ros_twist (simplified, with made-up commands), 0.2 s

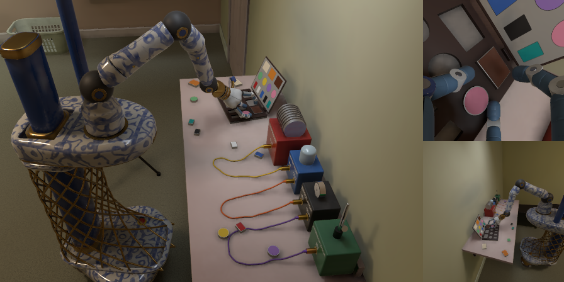R 579 348 44, 69 34 -64, 64 -71 30, 52, tips 0 -34 147, 29 17 146, -29 17 147. Base. Camera 573 -1028 1002, -9 76 -65, 99 12 0

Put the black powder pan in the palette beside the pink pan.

twist: {linear: {x: 0.008, y: -0.010, z: 0.004}, angular: {x: 0.00, y: 0.00, z: 0.00}}
gripper: {position: 0.052}
thumb: {thumb_x: 0.000, thumb_y: 0.000, thumb_z: 0.000}
index: {index_x: 0.000, index_y: 0.000, index_z: 0.000}
middle: {middle_x: 0.000, middle_y: 0.000, middle_z: 0.000}
cmd_vel: {linear: {x: 0.000, y: 0.000}, angular: {z: 0.00}}
